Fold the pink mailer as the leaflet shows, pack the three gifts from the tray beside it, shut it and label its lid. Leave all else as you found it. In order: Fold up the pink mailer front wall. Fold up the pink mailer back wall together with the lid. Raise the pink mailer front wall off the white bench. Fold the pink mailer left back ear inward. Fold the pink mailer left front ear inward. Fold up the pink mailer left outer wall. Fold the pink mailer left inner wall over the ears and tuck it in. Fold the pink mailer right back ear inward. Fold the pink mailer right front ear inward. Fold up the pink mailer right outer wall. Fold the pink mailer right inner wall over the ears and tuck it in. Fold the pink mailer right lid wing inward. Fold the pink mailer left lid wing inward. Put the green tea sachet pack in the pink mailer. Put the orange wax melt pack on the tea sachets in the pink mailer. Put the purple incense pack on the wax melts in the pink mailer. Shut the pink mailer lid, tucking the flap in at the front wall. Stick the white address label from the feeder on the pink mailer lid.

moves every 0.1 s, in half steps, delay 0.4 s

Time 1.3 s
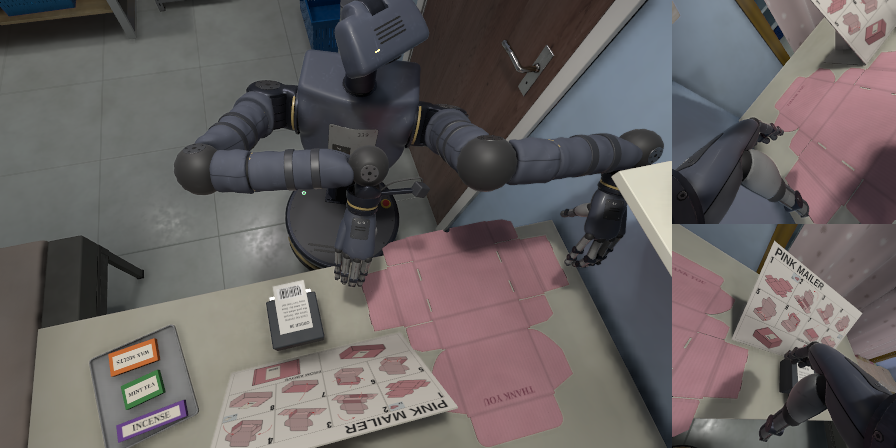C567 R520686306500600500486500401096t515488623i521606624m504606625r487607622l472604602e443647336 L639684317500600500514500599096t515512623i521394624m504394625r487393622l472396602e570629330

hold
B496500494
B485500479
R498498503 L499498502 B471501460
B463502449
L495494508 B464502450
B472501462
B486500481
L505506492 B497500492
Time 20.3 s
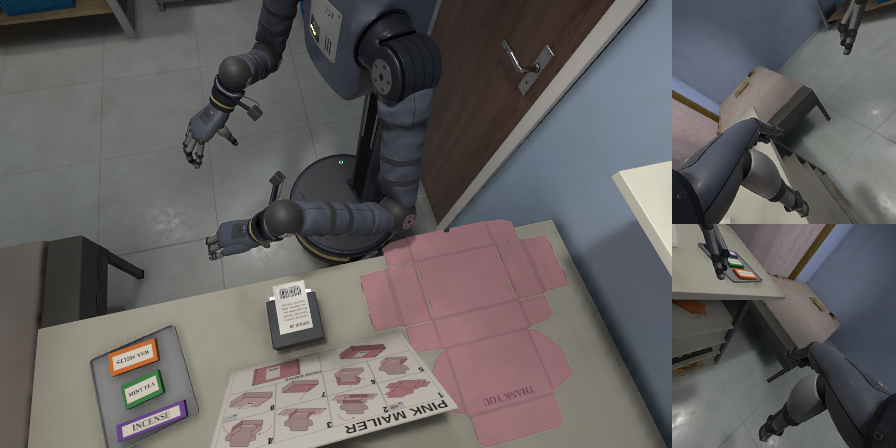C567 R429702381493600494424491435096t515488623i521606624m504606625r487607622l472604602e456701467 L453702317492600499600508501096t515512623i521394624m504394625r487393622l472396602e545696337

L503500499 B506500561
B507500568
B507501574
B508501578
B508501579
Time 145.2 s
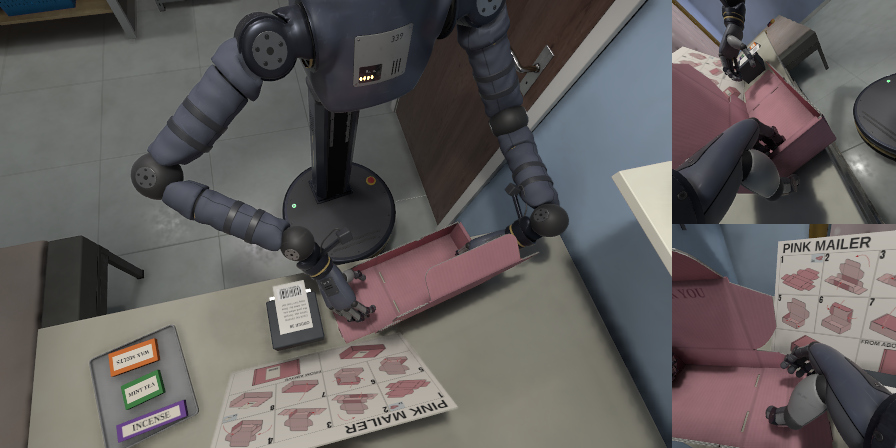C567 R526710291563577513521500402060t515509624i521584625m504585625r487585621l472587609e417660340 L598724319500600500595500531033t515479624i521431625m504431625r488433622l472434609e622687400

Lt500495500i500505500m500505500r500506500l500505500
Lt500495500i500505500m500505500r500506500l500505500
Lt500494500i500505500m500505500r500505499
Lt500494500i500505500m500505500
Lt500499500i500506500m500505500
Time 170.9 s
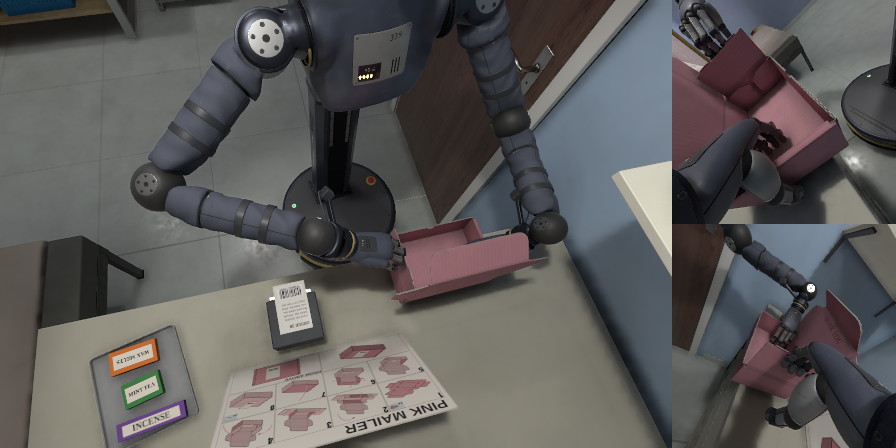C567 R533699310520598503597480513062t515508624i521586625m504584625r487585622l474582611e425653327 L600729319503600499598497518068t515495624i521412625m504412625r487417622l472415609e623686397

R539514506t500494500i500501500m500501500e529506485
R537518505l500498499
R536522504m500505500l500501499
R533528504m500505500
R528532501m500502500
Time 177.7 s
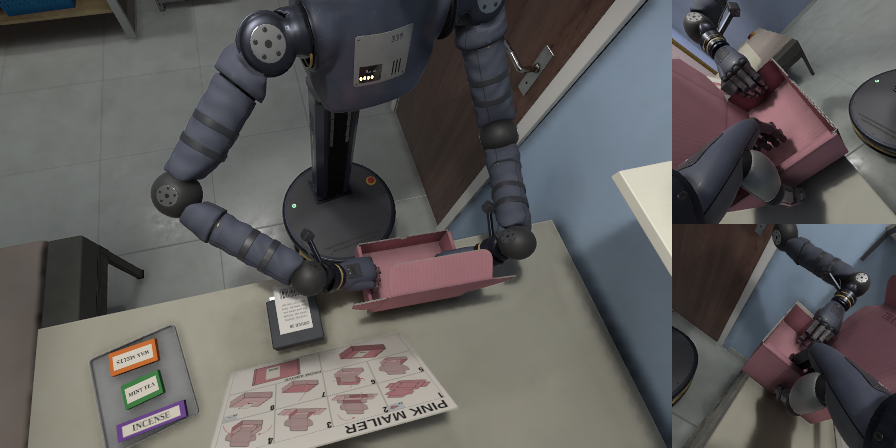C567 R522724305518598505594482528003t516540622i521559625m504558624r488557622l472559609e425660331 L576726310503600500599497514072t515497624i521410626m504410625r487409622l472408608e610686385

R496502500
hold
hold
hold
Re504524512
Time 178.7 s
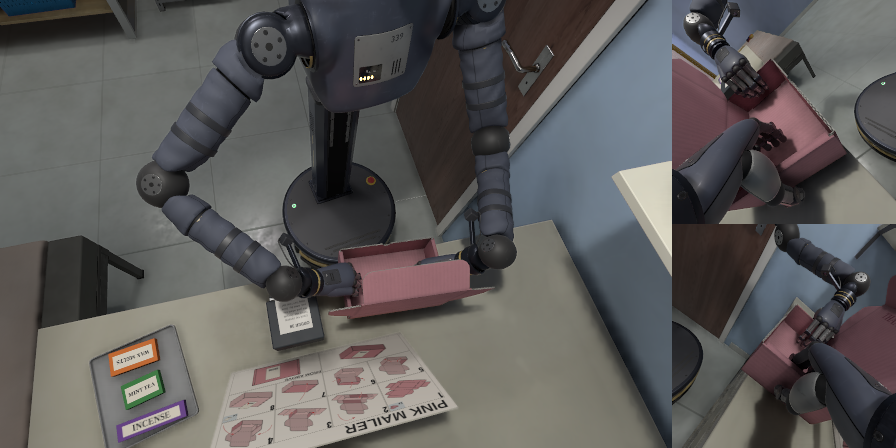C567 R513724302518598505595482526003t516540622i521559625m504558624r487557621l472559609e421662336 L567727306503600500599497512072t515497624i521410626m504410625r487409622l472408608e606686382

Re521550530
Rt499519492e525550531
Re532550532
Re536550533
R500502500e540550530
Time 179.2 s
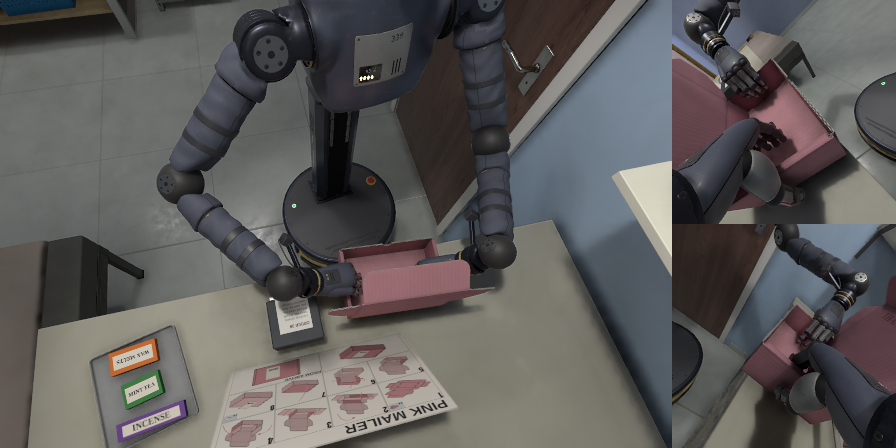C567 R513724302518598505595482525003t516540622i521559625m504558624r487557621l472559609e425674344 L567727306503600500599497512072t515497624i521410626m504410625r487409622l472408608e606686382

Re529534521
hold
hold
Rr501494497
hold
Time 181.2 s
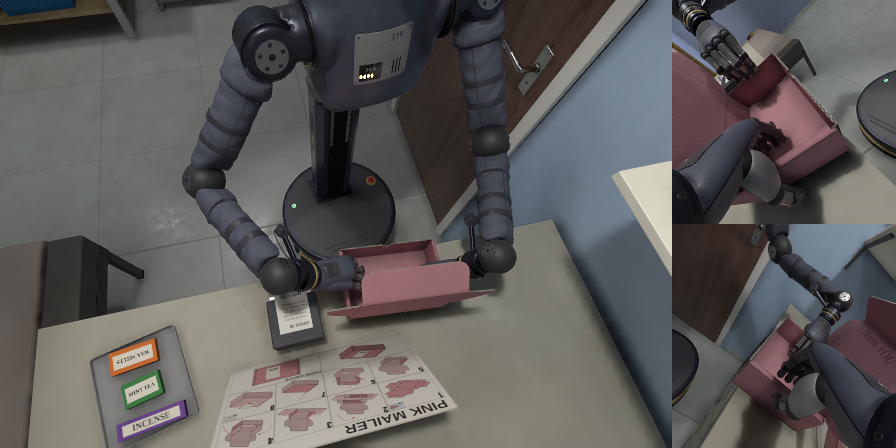C567 R512711303523597505594476523023t515528625i521566626m504566625r488567621l473569609e430684351 L568729304503600499599497513071t515497624i522411625m504411625r487409622l472408608e605685380

R489516502505510477500
R494524498503506488500
R498526496 Li499496501m499496502
R500524496
R500520496
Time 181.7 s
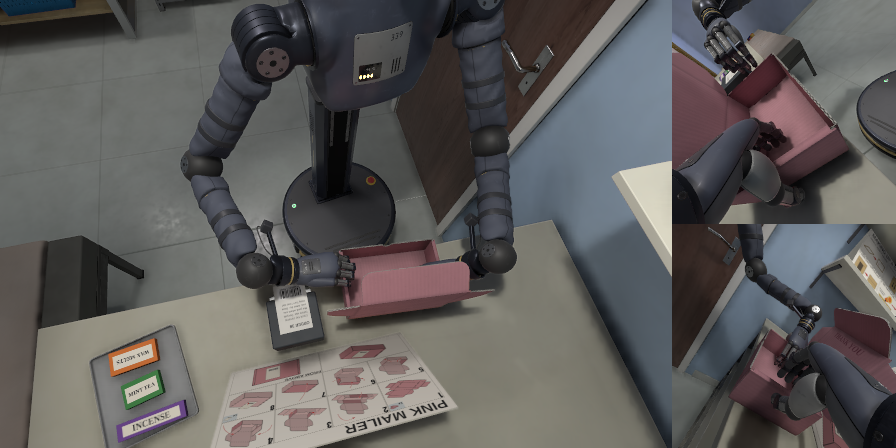C567 R509712306549587505586451510024t515528625i521566626m504566625r488567621l473569609e427688364 L568729304503600499599497513072t515497624i521411625m504411625r487409622l472408608e605685380

R500518496
Ri500498499m500498499 Lm500498501
Li499499499m500499501
Rr500498500 Lm500500501
Rm500498500 Li500501500
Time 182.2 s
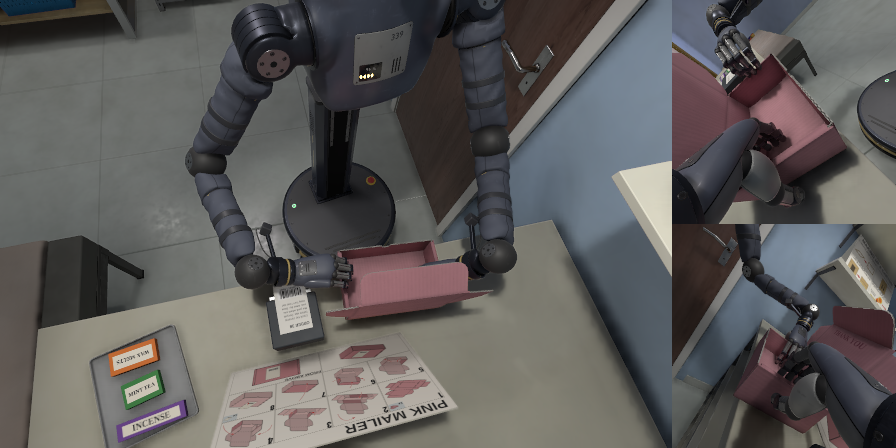C567 R510716306550586505586449510025t515528625i521567626m504568626r488568622l473569609e429690366 L568729303503600498599498513074t515497624i521408626m503408625r487409622l472408608e605685380

Rr500498500 Lm500501502
Rr500497499 Lm501502502
R499502494t500496500i500504501m500503500r500502499l500504500 Li500502500
R497492493t500487500i501514500m500509499r500512499l500511500 Lm501503502
R495478492t500487500i500514500m500511499r500513500l500513500 Li500503500
R494462487503502499500i500509500m500511500r500510500 Lm500503502
R490456482506504499500t500496500r500503500
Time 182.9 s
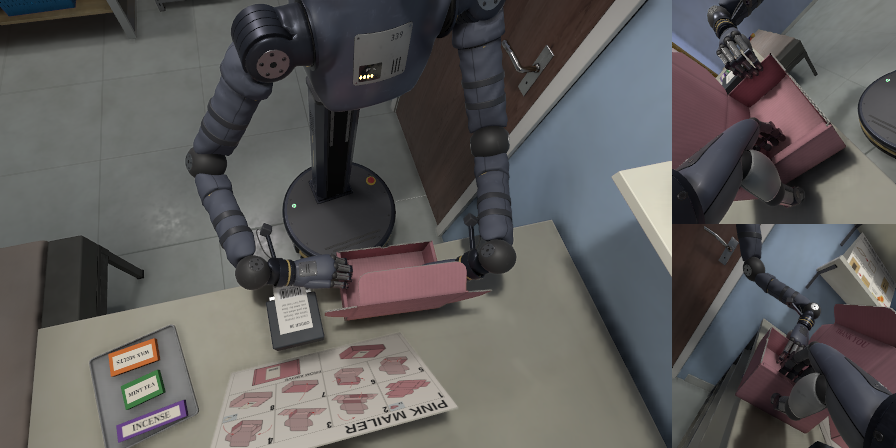C567 R509716306550587505586450510025t515527625i521567625m504567625r487568622l473570609e429690366 L568729303503600498599498513075t515497624i521408625m504407625r487409622l472408608e605685380

R491466477514512497500 Li500503501m500503503
R489480476522522495500
R488488474526526493500i500499500
R487492472528526494500 Lm500503502
R488494471528526494500 L509532504506500490500
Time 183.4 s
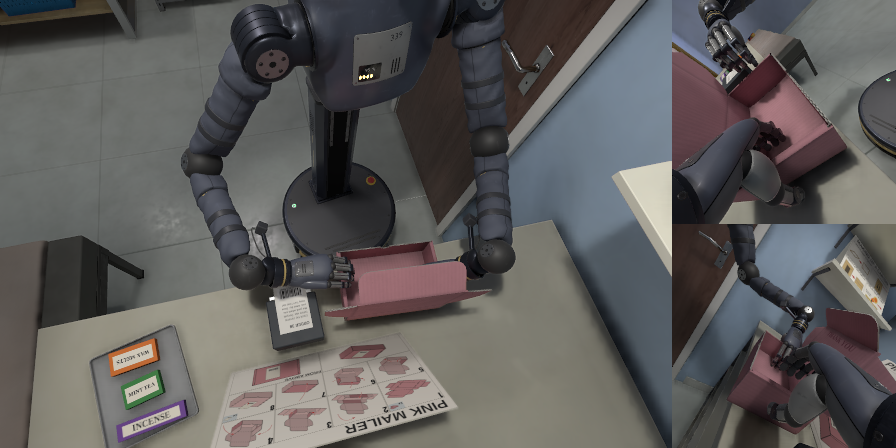C567 R507708303550586506586449506052t515514625i521581626m504580625r487581621l473582609e426687364 L567729303503600498599498513074t515497624i521409625m504408625r487409622l472408608e605685380

R487494472528524494500
R487494472528526494500 Li500503500
R487496472528526494500 Lm500503502
R487496472528526494500
R488494471528526494500
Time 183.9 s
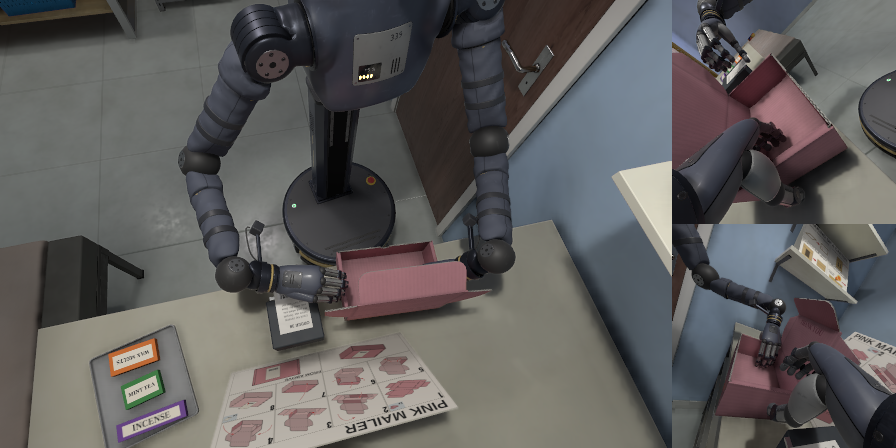C567 R504704297558580514580447473052t515513625i521580626m504581625r487581621l473583609e426687365 L567729303503600498599498513073t515497624i521409626m504409625r487409622l472408608e605685379

R487494472528524494500
R487494472528524494500
R487494472527526496500
R487494472527526496500 Li499503500
R487494472528526494500 Lm500503502
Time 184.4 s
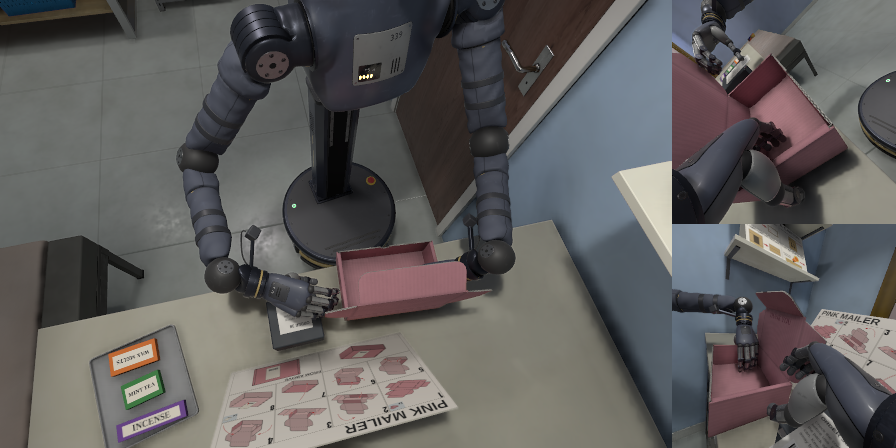C567 R499701290567571520566455440052t515513625i521580626m504581625r487581621l473583609e424687367 L567729303503600498599498513073t515497624i521410625m504409625r487409622l472408608e605685379

R487494472528526494500
R488494474528526494500
R488494474528526494500
R488494474528526494500
R490494472528524494500 Li500502501
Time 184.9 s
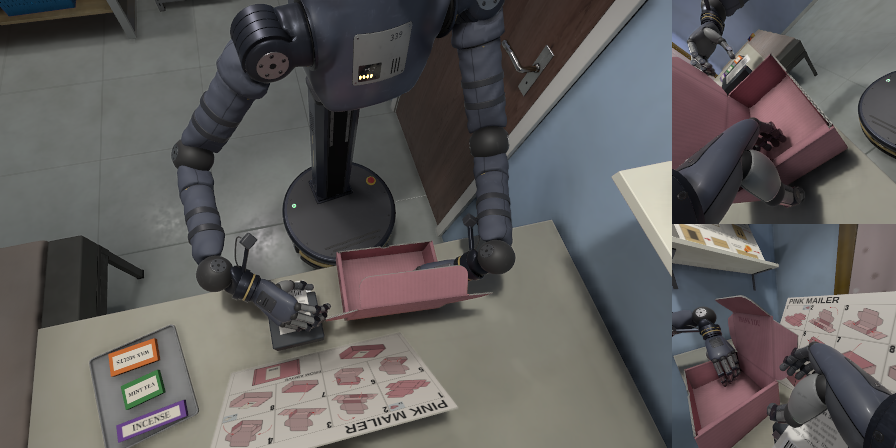C567 R495699284576562519546470416052t515513625i521580626m504581625r487581621l473583609e421685368 L567729303503600498599498513073t515497624i521410625m504410625r487409622l472408608e605685379

R491498473528524494500
R494500468528524494500
R502502449521518497500
R512504429511512498500 Li500502500
R528510427
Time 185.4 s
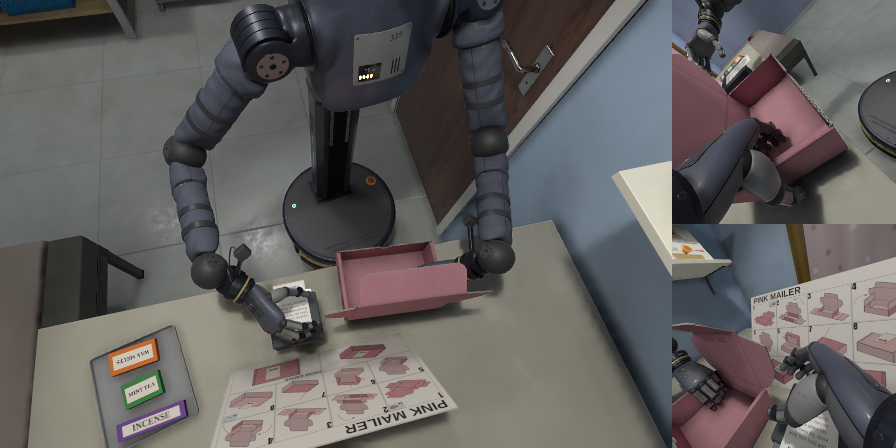C567 R492696278583553516523492403052t515513625i521580626m504581625r487581621l473583609e418681367 L567729303503600498599498513073t515497624i521410626m504409625r487409622l472408608e605685379

R542512442502502501500
R549508472 Li500502500
R550504496
R542502505 Lm500504502
R529502502
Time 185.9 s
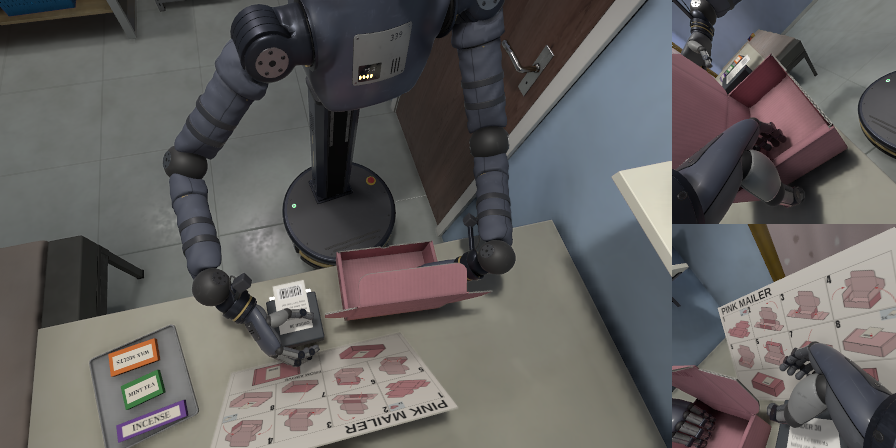C567 R496697264586549513514501401052t515513625i521580626m504581625r487581621l473583609e424682355 L567729303503600499599498513073t515497624i521410626m504409625r487409622l472408608e605685379

R516504501
hold
hold
hold
R501502510
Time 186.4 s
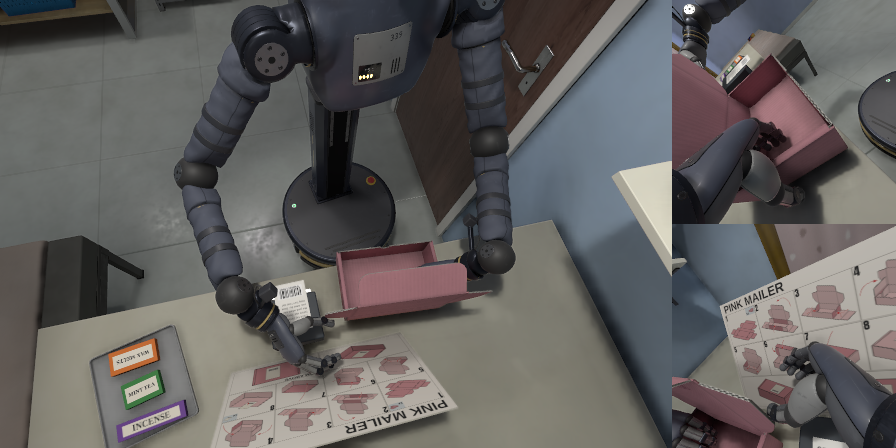C567 R506698263586550513514501401052t515513625i521580626m504581625r487581621l473583609e427683353 L567729303503600498599498513073t515497624i521410625m504409625r487409622l472408608e605685379

R498502525500500500500 Li500501500
R498502532
R500502533
R506502532
R511502531500500500500
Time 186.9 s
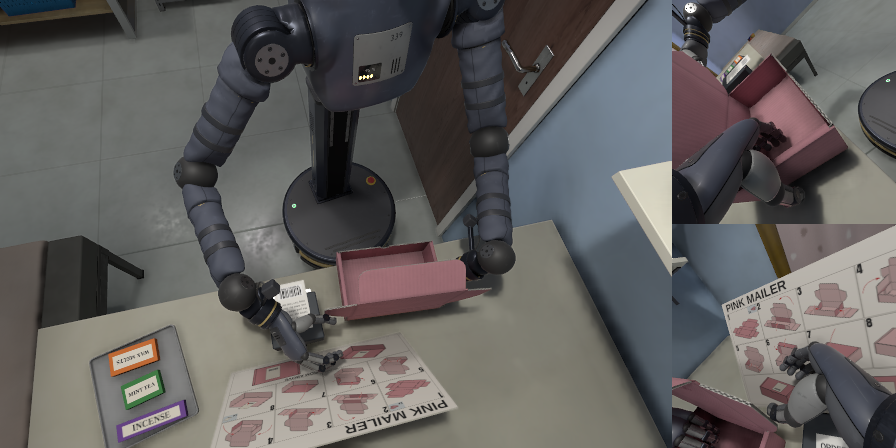C567 R505698267586550512513501401051t515514625i521580626m504581625r487581621l473583609e425683356 L567729303502600498599498513073t515497624i521410625m504409625r487409622l472408608e605685379

R518504528t501498499
R523504527t501500500i500498500m500497500r500498500l500498500
R526504526t501503500i500497500m500499500 Li499499500m499502502
R530504524t501507500i500495500m500498500r500497500l500497500 Lt500499500i499498500
R535504520t501496500i500499499m500498500 Li499497500m498501502
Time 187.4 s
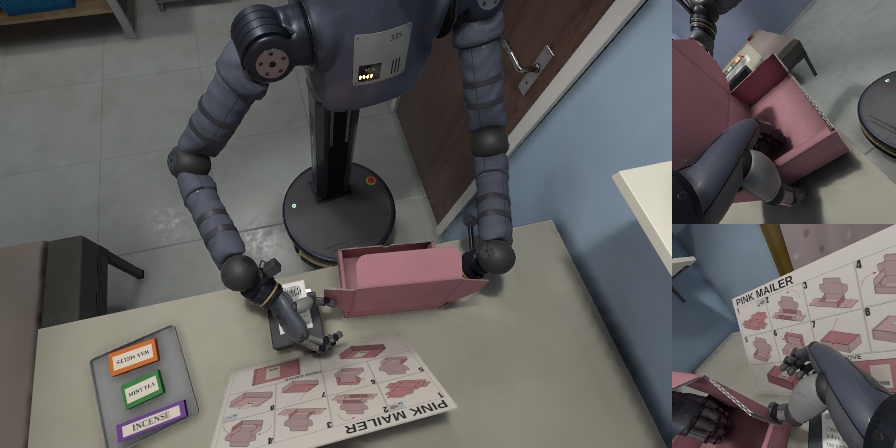C567 R507697276586550512513501401049t514516624i521580626m504581625r487581621l473583609e422683362 L567729303503600499599498513071t515497624i521412625m505411625r487409622l472408608e605685379

R536504514t501493501i500499500m500497500r500498500l500498500 Li499496500m498500502
R537504509t501490501 Lt500499500
R534506506t501493501i500498500m500498500r500498500l500498500 Lt500499500i499496500m498499502
R532506502m500498500 Li499496500m497499502
R529506500t501498501i500497500m500496500r500496500l500496500 Lm497498502
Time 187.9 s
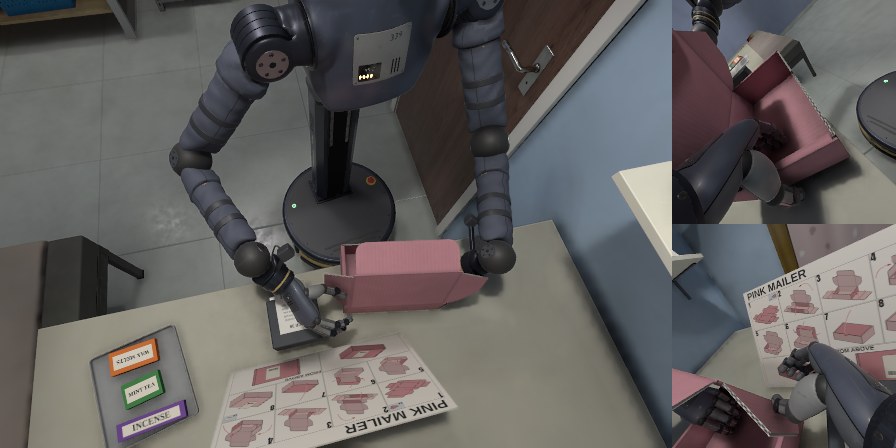C567 R514697282586550512513501401037t514524623i521576625m504577625r487577621l473579609e423685364 L568729304503600499599497512071t515497624i521412625m505412625r487409622l472408608e605685379

R530506498t501501500i500498500m499500500
R528506494t501507499i500496500m500499500r500495500l500496500 Li499496500m497498502
R522506492t502514497i500492498m500497499 Li499496500
R517506492t501513497i500492498m500495499r500496500l500496500 Lt501499500
R515506491t501515496i500490498m500494499r500497500l500496500 Li500496500m498498502
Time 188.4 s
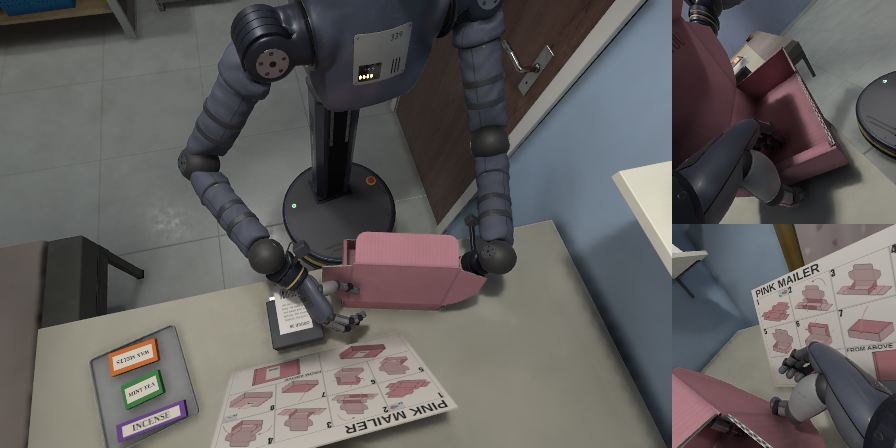C567 R521697283586550512514501401034t515525624i521573625m504574625r487573621l473575609e427688363 L568729304503600499599497512071t514497624i521411625m504411625r487409622l472408608e605684379

R514504490t501509497m500495499r500496500l500496500 Li500495500
R511504490t501509497i500493499m500495499r500496500l500496500
R509504489t500503500m500496500r500496500l500496500 Lm498497502
R508504488t500504499i500496499m500496500r500496500l500496500
R508504488t500503500m500497500r500496500l500496500
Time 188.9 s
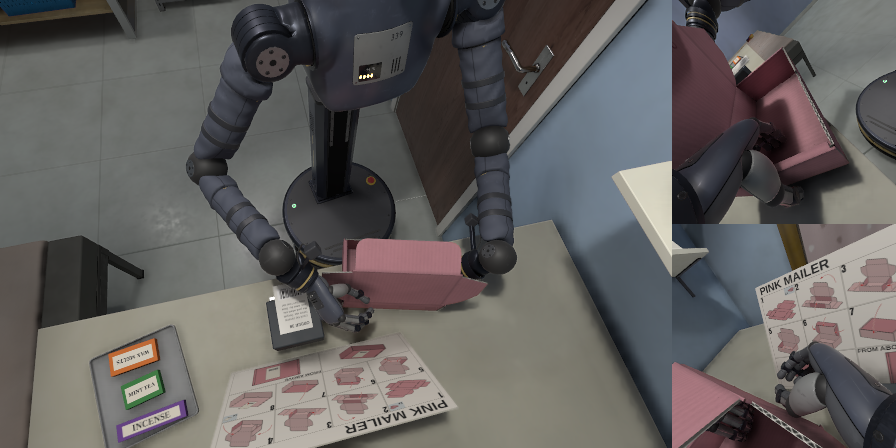C567 R525697282586550512514501401005t516544619i521560623m504567624r488567621l473569609e431689361 L568728304503600499599497512071t515496624i521410626m504410625r487409622l472408608e605684379

R506506490t500500501i499498500r500496500l500496500
R506504490t499492503i500502501m500501501 Li500496499
Rt499488505i500504502m500500502
Ri500501502m500498502 Lt500500501
Rm500496501
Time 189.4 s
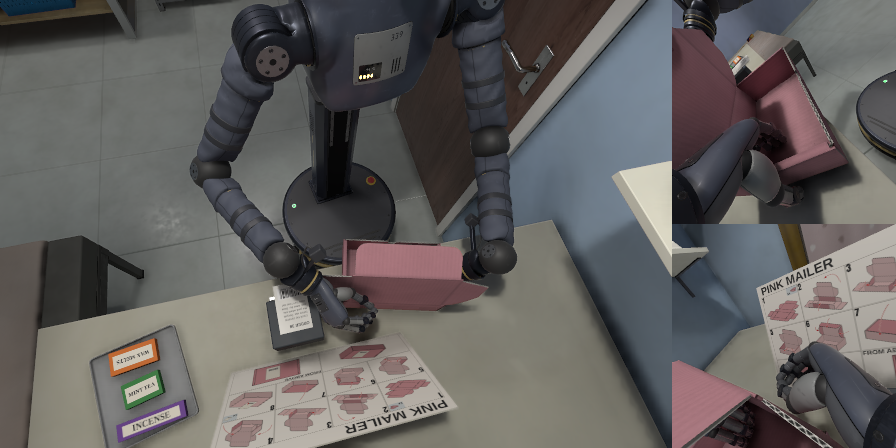C567 R526697281586550512514501401000t516547619i521558623m504562623r488561621l473563609e432690360 L568728304503600499599497512071t515496624i521410626m504410625r487409622l472408608e605684379

Rt500504499i500498499m500499499r500497500l500497500 Lm498496503
Rt501515495i500493497m500497498r500496500l500496500
Rt502523491i500489496m500495497 Li500501500
Rt502520492m500494498 Lt501499500i500503500
Rt500492504i500502502m500500502r500497500l499498500 Lm499496503
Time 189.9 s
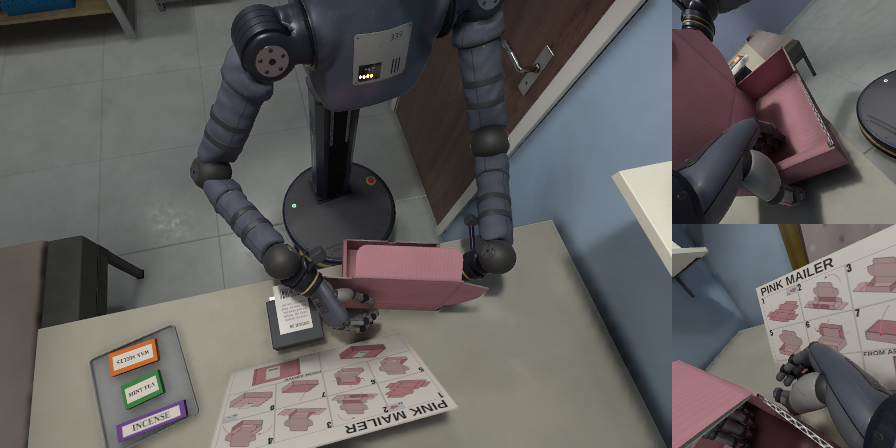C567 R527697280586550512514501401005t515539623i521558624m504560625r488558621l473560609e433690359 L568729303503600499599497512074t515498625i521406625m504410625r487409622l472408608e605685379

Rt500493504i500499501m500499502r500495500l499496500
Rt500496503i500497501m500498502l500496500 Lt501498500i500502501
Rt500500501i500496500m500495500 Lm498495503
Ri500495500m500495500
Rt501505498i499497499m500498499 Lt500499499
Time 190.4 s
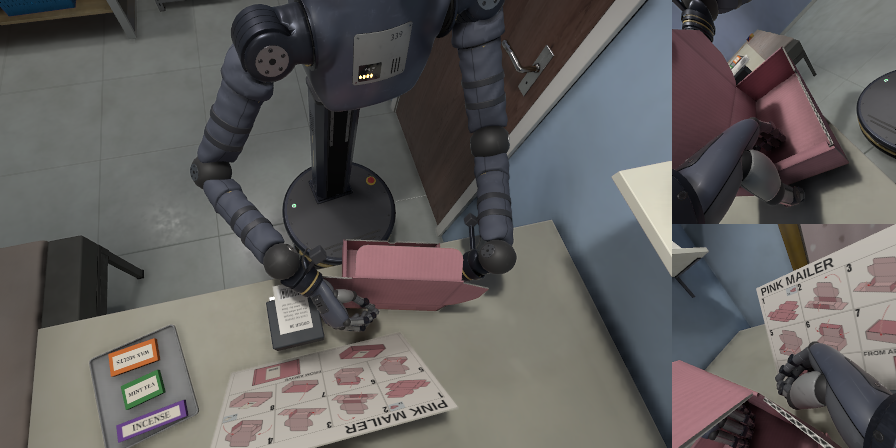C567 R527697280586550512514501401000t515543623i521557625m504556625r487553622l472556609e433690359 L568729303503600499599497512073t515497625i521408625m504410625r487409622l472408608e605685379

Rt502515494i499492497m500497498
Rt502517493i499491496m501497498 Li500502500
Rt501507498i500495498m500499499 Lt499500500m498494502
Rt501502500i500497499m500499500
Ri500498499m500499500 Lt499501501
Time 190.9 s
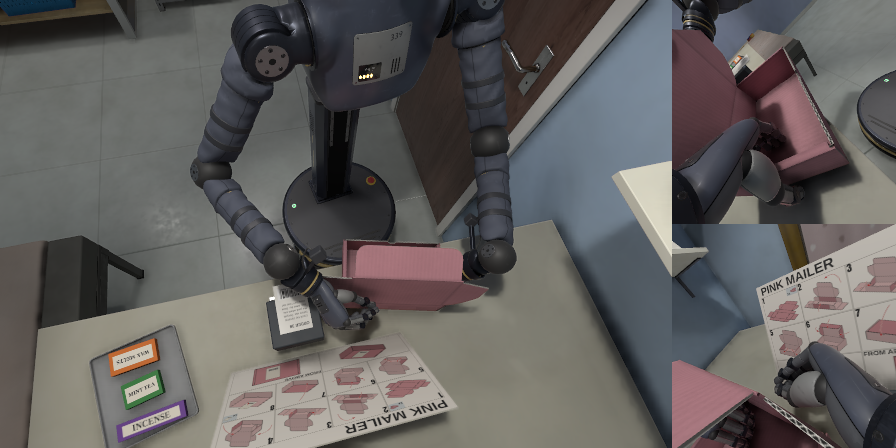C567 R527697280586550513514501401000t515545623i521554626m504551625r488551621l473553609e433690359 L568728303503600499599497513071t516496624i521409626m504411625r487409622l472408608e605685379

Rt500502499 Lm498493503
Li501503500
R502506489t500502499i499498500m500501500r500501500 Lm498493502
R493506474t500492501i500507501m500508501r499510501l498509502 Lt501499500
R482506465500502500500t500479501i500515501m500520502r499523501l498518502 L506526502505500492500t501501500i500505500m499502501r500504500l500505501
R469504471498506499500t501474501i500522500m500522501r500525500l500526500 L508508503505506496500t501493500m500502500r500507500l500506501
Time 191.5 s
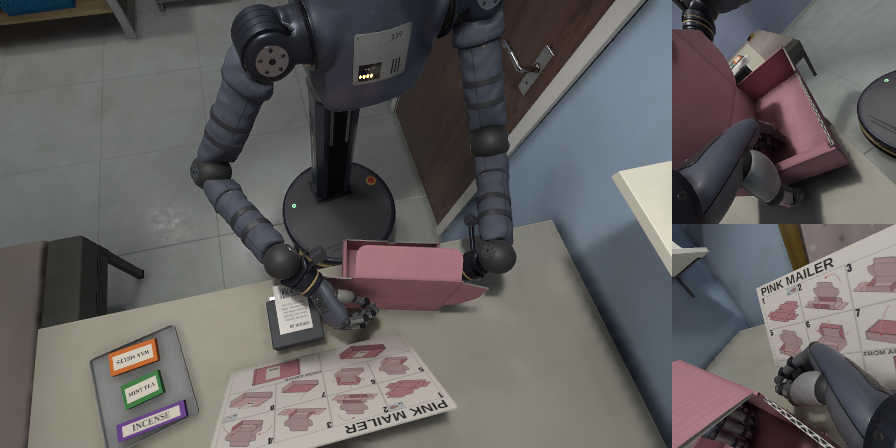C567 R527697280586550513514501401000t515544624i522554625m504552625r488551621l473553609e433690359 L568728303503600499599497513072t514498625i521410625m504410625r487409622l472408608e605685380

R461500482494508498500t500477500i499515499m500514499r501516499 L513482506503512502500m500503500
R461500494493508500500t500487499i499511499m500511498r501509499l501511498 L517444511501516510500t500493500i499503500m501504500r500504500l500503500
R463496502493508500500l501504499 L514412519499518521500t500493500i499504500m500505500r500499500l500499500e538474496
R463496505493508500500m500504500 L512406534499512528500t500501500i500499500m500502500e543484511
R472500503494506501500r500501500 L509434530501504524500
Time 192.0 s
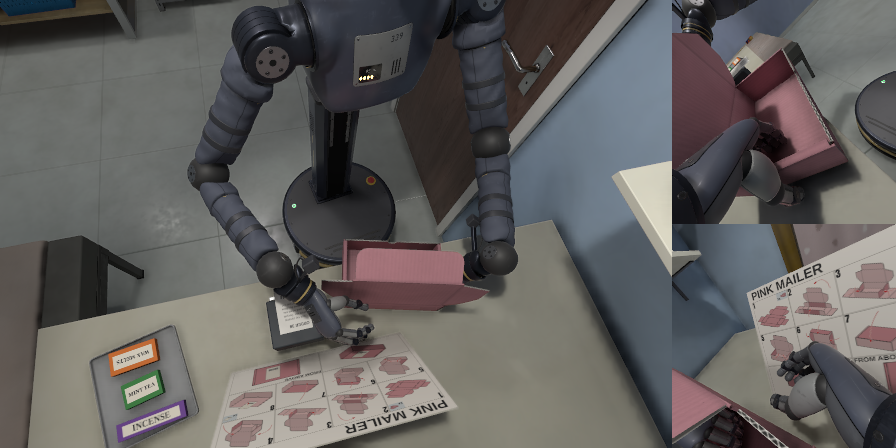C567 R521698274586550509511499401040t515519625i521574626m504574626r487576622l472579610e430688359 L569728304501600500600499508065t515493625i521415625m504411625r487415622l472413609e606684379

R488502500497504501500 L505476515
R498502499 L501498503
hold
hold
R495496504 L501492506501500503500
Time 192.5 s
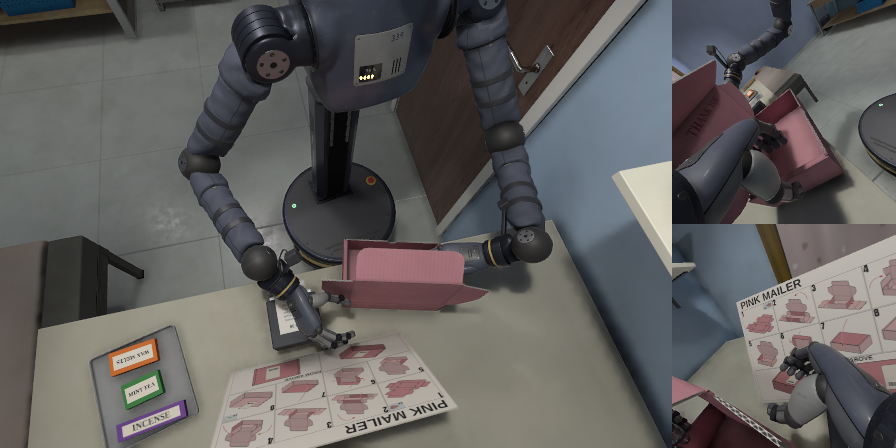C567 R513697274586550501504494400051t515513624i521580626m504580625r488581621l473583609e426687364 L571709310483599500599517500062t515491625i521415625m504415625r487414622l472412609e613682381

R488494507498500499500 L498484511500500507500
R477496506496504500500 L479480515500500512500
R466498504493508500500 L457480515500500514500t500504500i500496500m500496500r500495500l501496499
R462500504493508500500 L441490510501500513500t500513500i500488500m500487500r500487500l500490497
R463500502494508498500 L437506502500500507500t500513500m500487500r500487499l500490496e489504498
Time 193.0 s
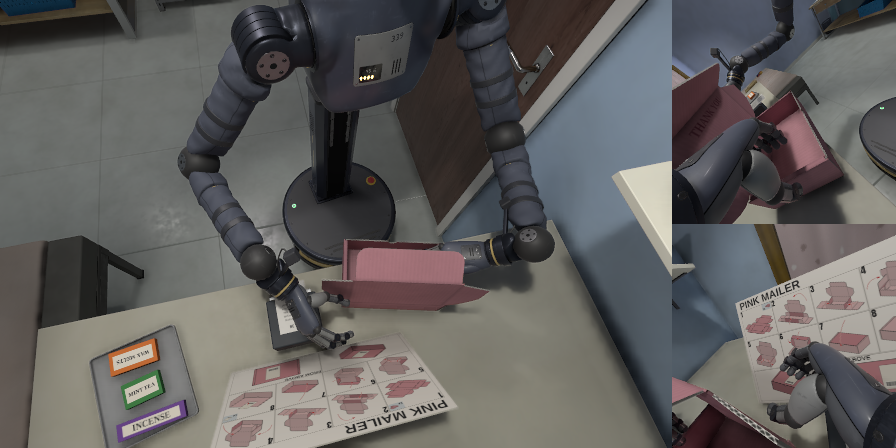C567 R512697275587550501504493400051t515513624i521580626m504580625r488581621l473583609e425687365 L571708310481598500598519500062t515492625i521415625m504415625r487414622l472412609e614682382

R471500500496506500500 L451528495499500497500i500492500r500492499l500493497e496498495
R481500500497504501500 L474542488499500490500
R491500499 L484548487500500486500
L487546487500500486500
L488538485500500486500
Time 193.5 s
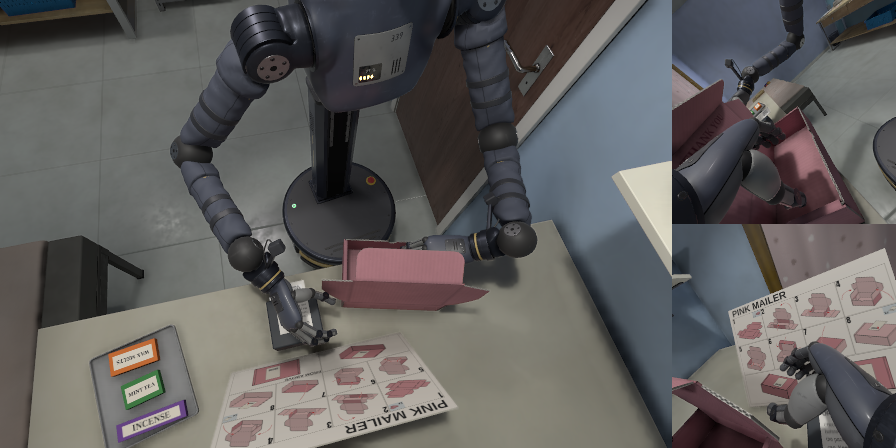C567 R503696275586550492498488401051t515513624i521580626m504580625r488581621l473583609e420685371 L557708312474597500597526500088t515505625i521402625m504401625r487401621l473403606e611684383

L491532485500500486500
L493528486500500486500
L495526485499500487500
L495524485499500487500
L495524485499500487500
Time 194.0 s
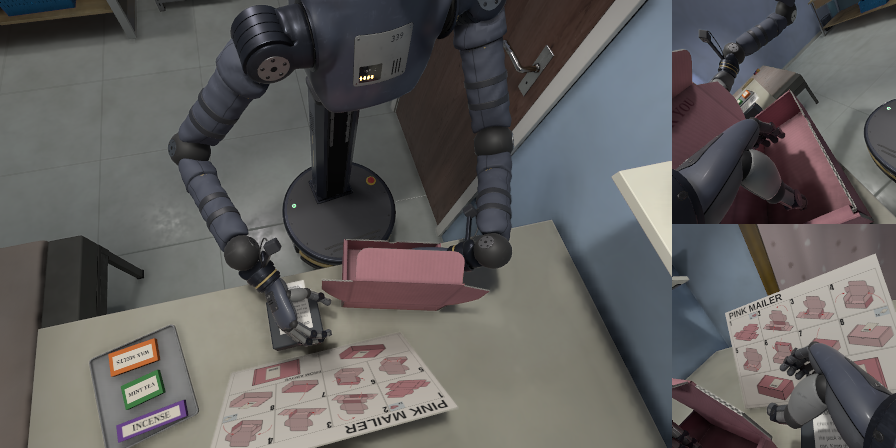C567 R502696275586550491497487401051t515513624i521580626m504580625r488581621l473583609e420685372 L554720308488599500599512500090t515506625i521401626m504401625r487400621l472401605e606683379

L495520490499500490500
L497514491500500493500
L499510494
L498512499
L500518500
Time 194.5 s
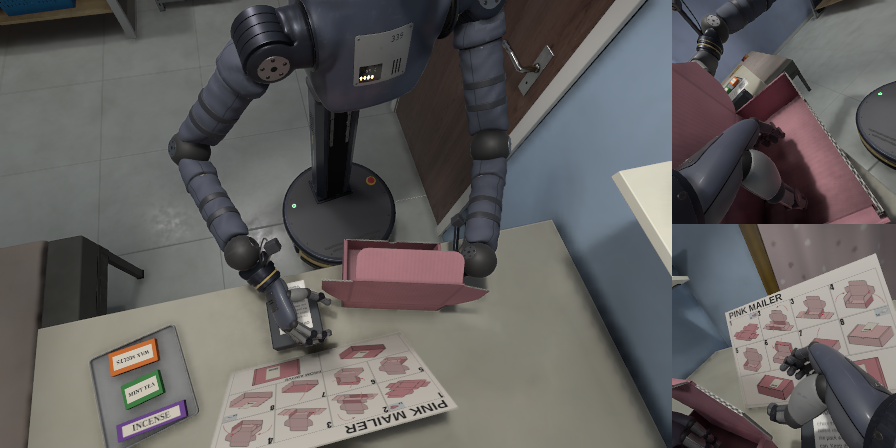C567 R502696275586550491497487401051t515513624i521580626m504580625r488581621l473583609e420685372 L553726304498600500600502500090t515506625i521401626m504401625r487400621l472401605e603682375

L501522498
L501522498
L501528498
L503534499
L506536499m499498502
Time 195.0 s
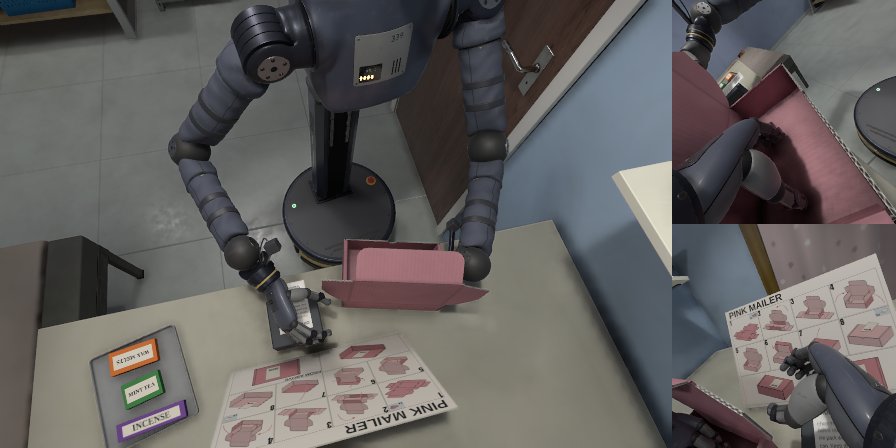C567 R502696275586550491497487401051t515513624i521580626m504580625r488581621l473583609e420685372 L553729303499600500600501500090t515506625i521401626m504401625r487400621l472401605e601681374

L506536499t499497500
Lt498497500m498497502
Lm497496503
Lt497496501i499499500
Lt497495502
L506538502t497495501m497495502
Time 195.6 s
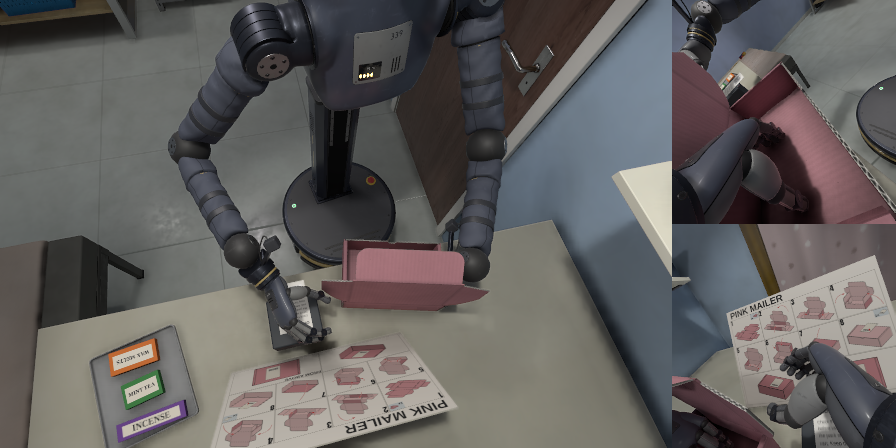C567 R502696276586550491497487401051t515513624i521580626m504580625r488581621l473583609e420685372 L552729303499600499600501499091t517508624i521401626m506403624r487400621l472401605e600681373

R498504492 Lt497495501
R498504489 Lm497494502
R499504490 Lt497495501m497494502
Lt497494501
Lm496494502
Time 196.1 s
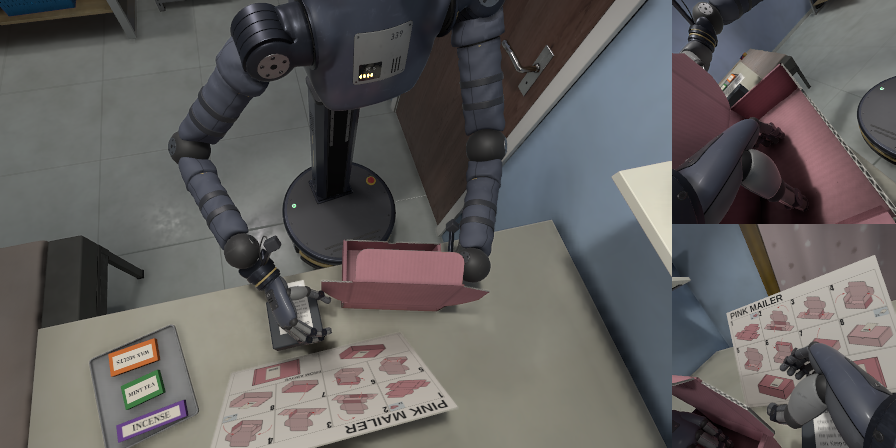C567 R501696276586550491497487401051t515513624i521580626m504580625r488581621l473583609e420684372 L552729303498600498600502499091t516507624i520400626m505402625r487400621l472401605e600681374

hold
R501506498500500500500 Lt497495500
R504508512498500499500 Lm497494502
R506508523
R508508529
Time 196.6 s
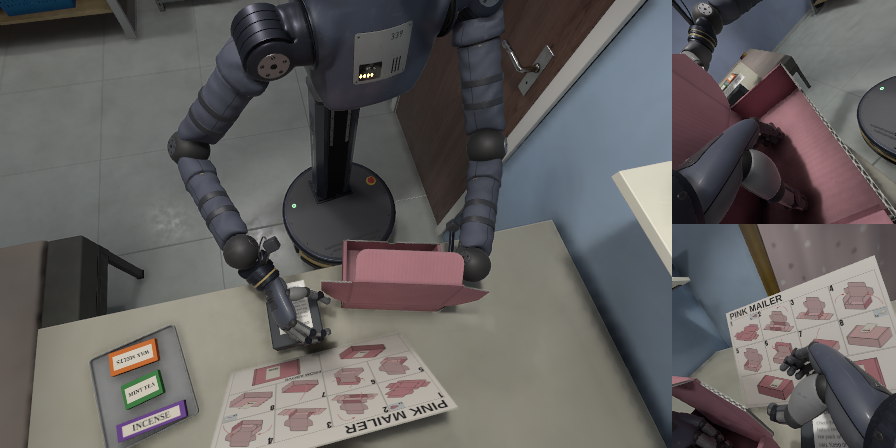C567 R501696276586550491497487401051t515513624i521580626m504580625r488581621l473583609e419684372 L552729303498600498600502499090t515506625i520400626m503401625r487400621l472401605e601681374

R509508527500500500500 Lm498495501
R511508524
R515508524t501498500 Lt499496501
R521510523t502496501
R526508522t502496501i500499500m500499500r500499500l500498500 Lm499495501
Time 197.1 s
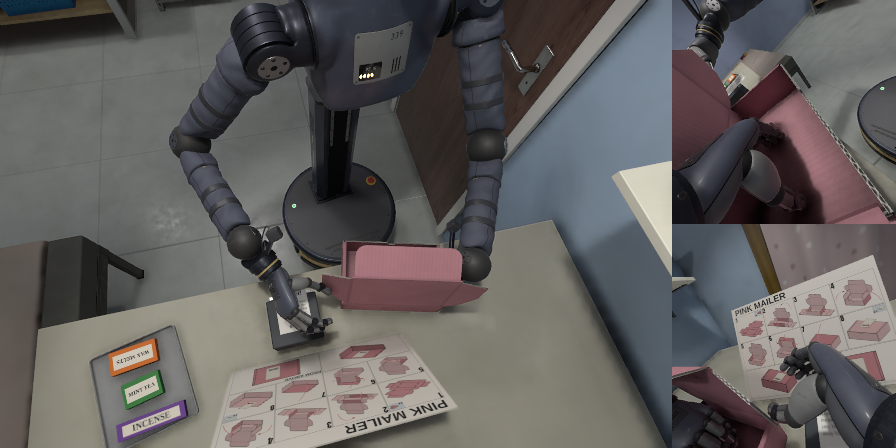C567 R503697283586549490497485401049t514515624i521580626m504580625r488581621l473583609e419686378 L552729303498600498600502499090t514505624i520400626m503400626r487400621l472401605e601681374

R529508518 Lt499496501
R525508513t503494501m500499500
R516506505r500499500
Rt502494500 Lt499496501
Rt502495500
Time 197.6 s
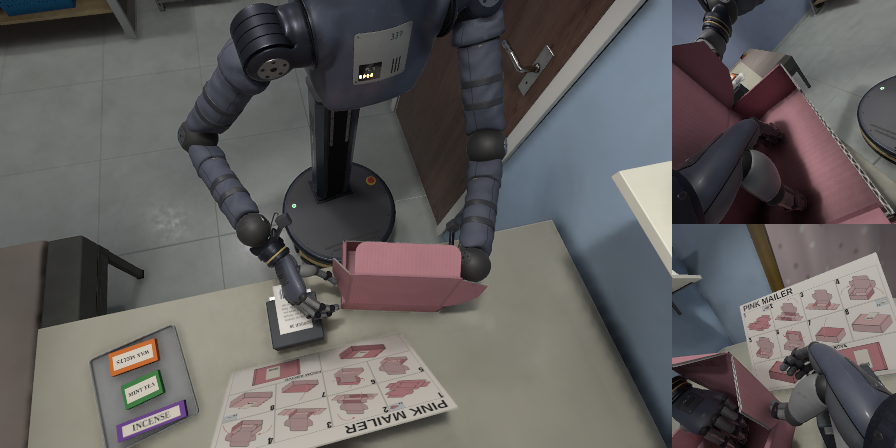C567 R507698290586549489497485401046t514518624i521579626m504579625r488580621l473581609e423689385 L552729303498600498600502500090t515505624i520400626m504400625r487400621l472401605e601681374

Rt502495500
R509506497500500500500t501502500i500498500m500499500r500499500l500499500
R519508503497498501500t501508499i500496499m500498499
R529508507t500512498i500494499m500497499r500498500l500498500
R532506502500498500500t500513498i500493499m500496499 Lt500497501
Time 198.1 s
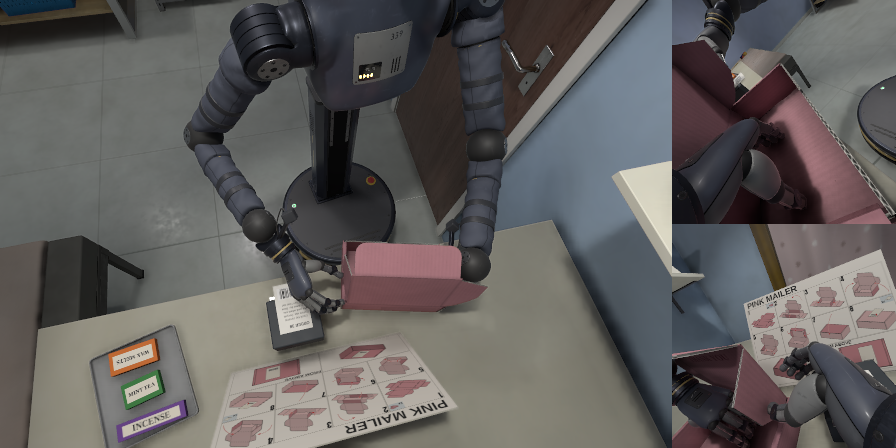C567 R509698291586549490497485401050t515514625i521579626m504579625r488579621l473581609e424690386 L552729303498600498600502500090t515505625i520400626m504401625r487400621l472401605e601681374

R533506497t500503500i500498500m500497500r500498500l500498500
R529506495t500493502i501501501m500500501
R526504493t501496501r500494500l500494500 Lt500499500m499496501
R524502492t501502500i500498500m500499500 Lt500496501i500502501m500500501
R524504489t502511498i500494499m500498499 Lt500493501i500504501m500502500
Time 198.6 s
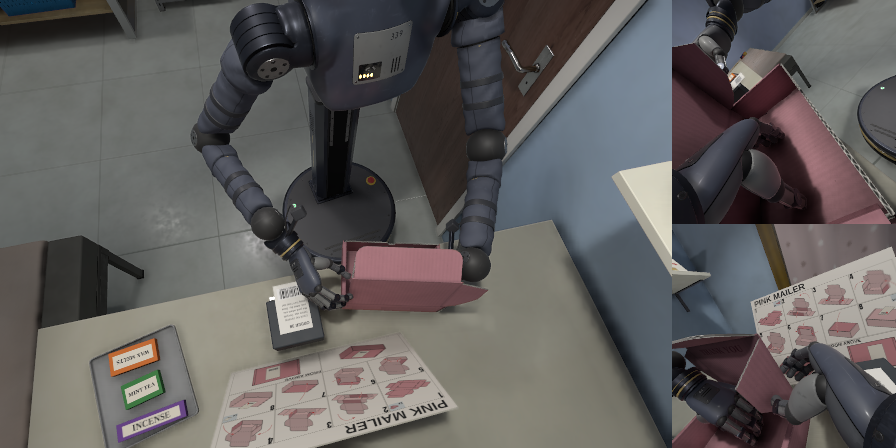C567 R516699293587549491498484401034t514526623i521574625m504575624r488577621l473578609e429694386 L552729303498600498600502500090t515505625i520400626m504401625r487400621l472401605e600681374

R522504488t503517496i499491498m500496499
R519504489t503520495i500489498m500495499r500496499
R516502489i500489498r500495499 Lt500492501
R515502488t501513496i500486497m500494499r500497500l499496500 Lt500494501i500502500
R514502490i500486497m500494499r500498500l499495500 Lt500495501m500500502
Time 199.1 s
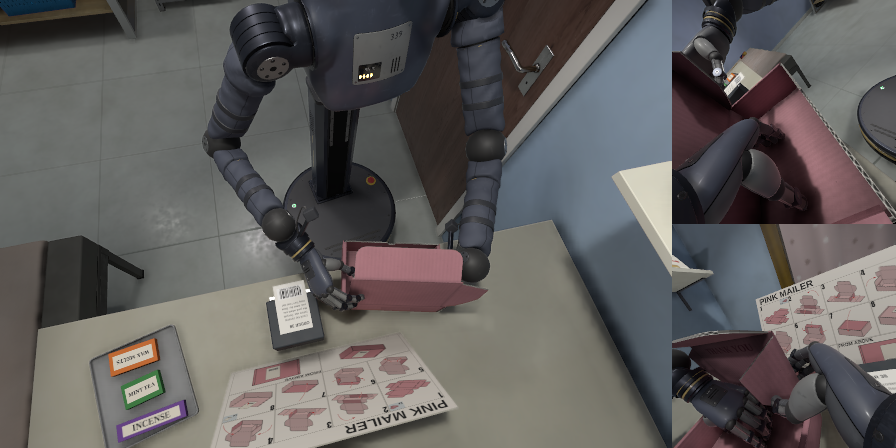C567 R520699292587549491498484401030t515528623i521573625m504574624r488572622l473573609e435697385 L552729303499600498600501500090t515507625i520402626m504402624r487400621l472401605e600681373

R514502490t500508497i500488497m500495499r500498500l500495500 Lt500496501i500501500
R511502490t500508498i500490498m500496500l500496500
R511502490m500497500r500498500l500497500 Lt500497501
R511502490t502508498i499492498m500497500r500498500l500497500
R511502490t502509497i499490497m500497500l500497500
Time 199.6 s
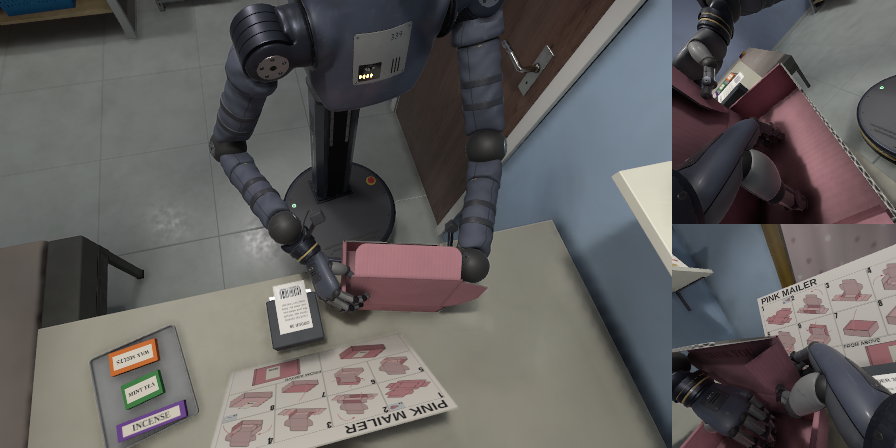C567 R523698290587549490498484401006t515542620i521562623m504565623r488567621l472568609e439698383 L552729302499600498600501499090t515507624i521401626m504402624r487400621l472401605e600681373

R509502489t502510497i500489497m500496500r500498500 Lm500498501
R509502489m500496499l500498500 Li501499499
Rt502511496i500488496r500498500l500498500 Lt499496500
Rm500496498l500498500 Li501499500
Rr500498500
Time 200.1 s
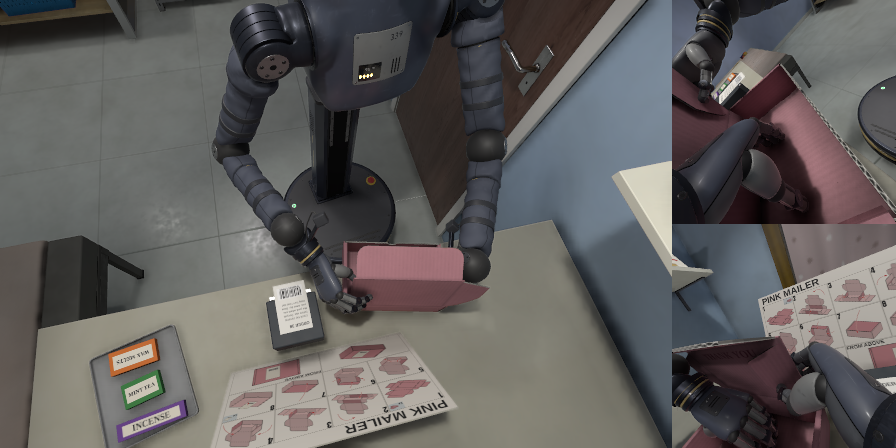C567 R525698289587549490498484401003t514543621i521561624m504562624r488564621l472563609e440699382 L552729302498600498600502500090t516508624i520403626m504404624r487400621l472401605e600681374

Rt502512496 Lt499496501
hold
Rm501495498r500498500l500499500
hold
R508504495
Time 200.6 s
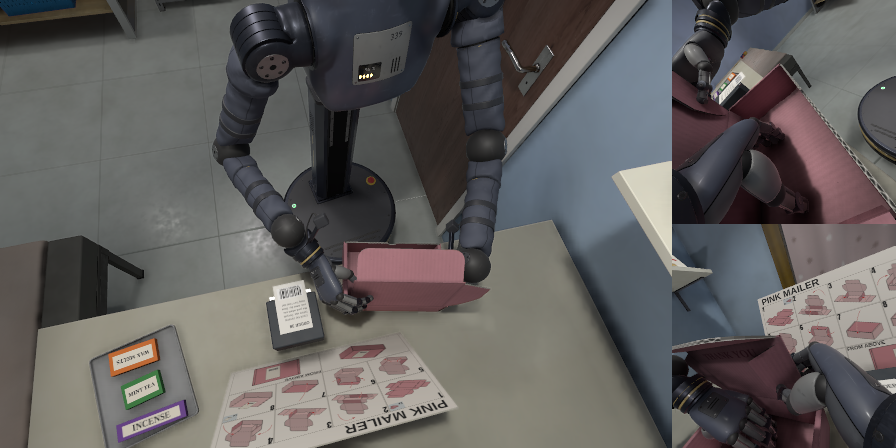C567 R525698289586549490498484401003t514543621i521560624m504561624r488562621l472561609e440699381 L552729302498600499600502500091t517509623i520402626m504404624r487400621l472401605e600681374

hold
Ri499487496r500498499
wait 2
R505504489500494500500 L498534503502496497500
R503504481500488500500 L493532500502490497500
R502506475500486500500 L487530499505486496500
R497506475500486500500t501513495m500494498l500499500 L483530496505486496500
R496506473502486501500 L481530497503486495500
R495506475502486501500 L482530498503486495500
